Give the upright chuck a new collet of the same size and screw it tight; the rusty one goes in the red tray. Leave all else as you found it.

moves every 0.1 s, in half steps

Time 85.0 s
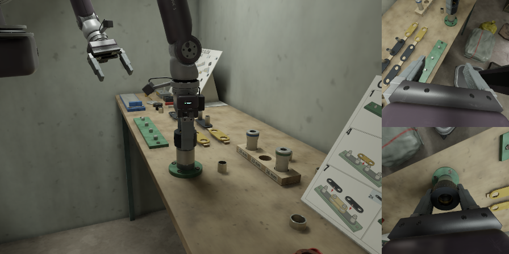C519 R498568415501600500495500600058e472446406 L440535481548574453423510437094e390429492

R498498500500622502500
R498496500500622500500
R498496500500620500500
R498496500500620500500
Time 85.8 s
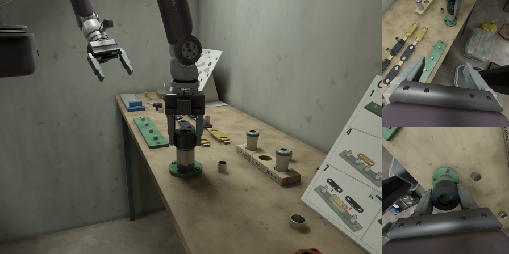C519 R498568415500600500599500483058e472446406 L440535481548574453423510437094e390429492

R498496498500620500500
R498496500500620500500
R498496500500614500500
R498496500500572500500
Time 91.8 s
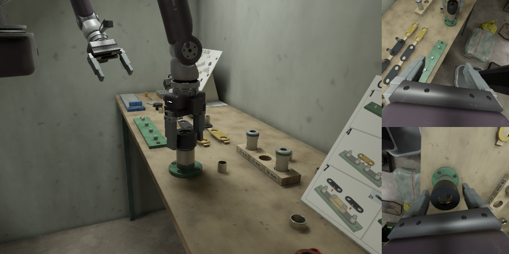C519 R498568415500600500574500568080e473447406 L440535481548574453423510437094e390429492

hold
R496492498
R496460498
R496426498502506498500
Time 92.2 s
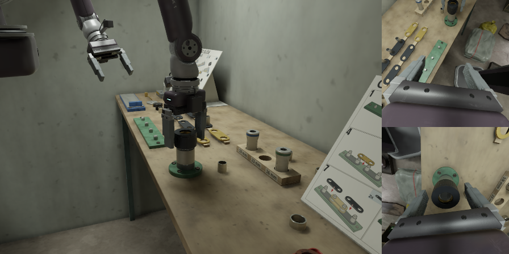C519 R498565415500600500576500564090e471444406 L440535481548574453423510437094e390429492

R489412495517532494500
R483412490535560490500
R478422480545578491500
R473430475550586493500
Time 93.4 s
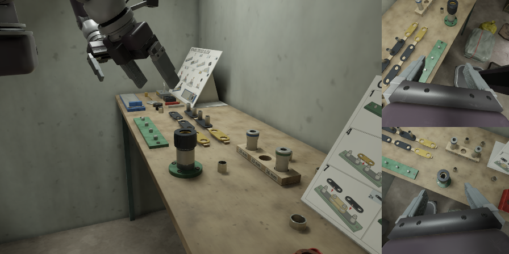C519 R484527399543582538576489436090e431417382 L440535481548574453423510437094e390429492

hold
hold
hold
R496498500
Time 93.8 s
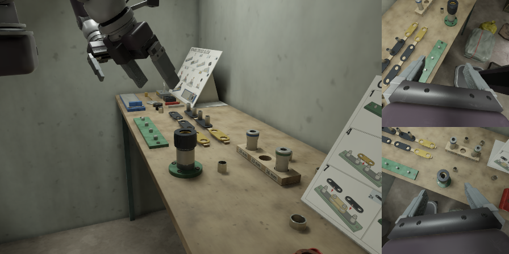C519 R484527399543582538576490436090e431416381 L440535481548574453423510437094e390429492

hold
hold
hold
hold
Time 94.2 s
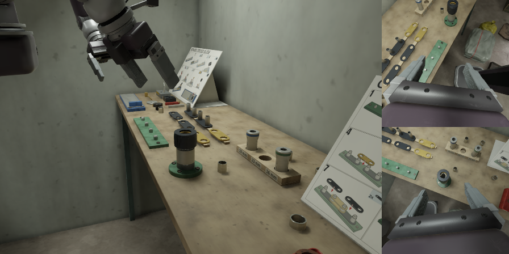C519 R484527399543582538576490436090e431416382 L440535481548574453423510437094e390429492

hold
hold
hold
hold
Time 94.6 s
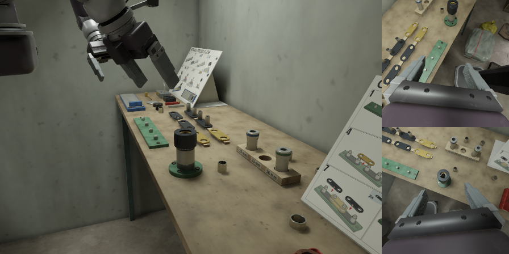C519 R484527399543582538576490436090e431416382 L440535481548574453423510437094e390429492

done
